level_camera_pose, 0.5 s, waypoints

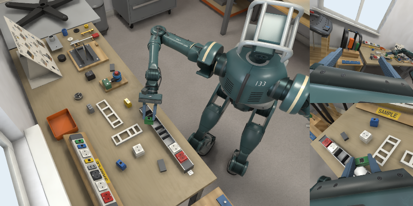R -50 1025 719, -10 69 -71, -99 1 15, 38. L 631 857 349, -98 7 -20, -21 -15 97, 110. Base. Camera 1893, -2 78 62, 100 2 0
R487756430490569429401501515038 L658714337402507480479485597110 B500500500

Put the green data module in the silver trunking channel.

R486758447531569434409500458032
